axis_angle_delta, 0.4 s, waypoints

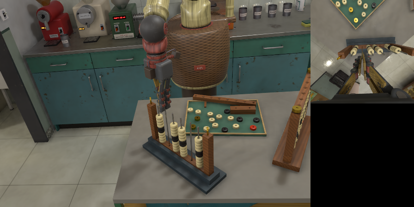R 736 -166 243, 0 0 -100, 72 69 0, 4. Base. Camera 1549 -78 781, -83 -12 -54, -6 99 -12

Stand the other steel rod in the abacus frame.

position: 0.1 0.0 -0.6; rotation: 0.22 0.97 0.05 0.1; gripper: 0.0
base: 0.0 0.0 0.0
